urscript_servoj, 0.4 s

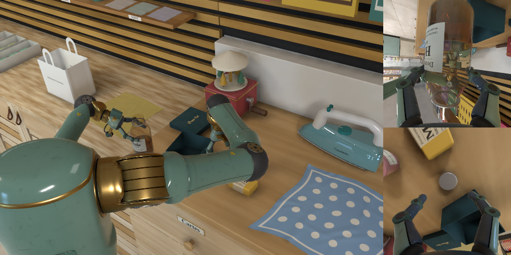R joints 46 60 -44 82 68 -91 -97, 404 -362 73, 1 0 -100, -34 94 0, 58, tips 0 -34 96, 0 34 97. L joints 56 -12 -20 48 -108 92 12, 444 -134 159, -29 -83 -47, 94 -33 0, 51, tips 0 32 96, 0 -30 97. Torso joints 464. Camera -536 -250 877, 80 -3 -59, -10 -99 -8
servoj([0.8036, 1.0471, -0.7618, 1.4387, 1.1953, -1.5801, -1.6882]) # right
rq_move(78) # right
set_thumb([0.000, -0.034, 0.096]) # right
set_index([0.000, 0.034, 0.097]) # right
servoj([0.9838, -0.2009, -0.3497, 0.8432, -1.8929, 1.6139, 0.2147]) # left
rq_move(98) # left
set_thumb([0.000, 0.032, 0.096]) # left
set_index([0.000, -0.030, 0.097]) # left
set_torso([0.464])

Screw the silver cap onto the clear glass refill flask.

servoj([0.7903, 1.0366, -0.7675, 1.4207, 1.1863, -1.5560, -1.6935]) # right
rq_move(72) # right
set_thumb([0.000, -0.035, 0.096]) # right
set_index([0.000, 0.035, 0.097]) # right
servoj([0.9840, -0.2006, -0.3496, 0.8443, -1.8924, 1.6146, 0.2157]) # left
rq_move(144) # left
set_thumb([0.000, -0.002, 0.085]) # left
set_index([0.000, 0.017, 0.071]) # left
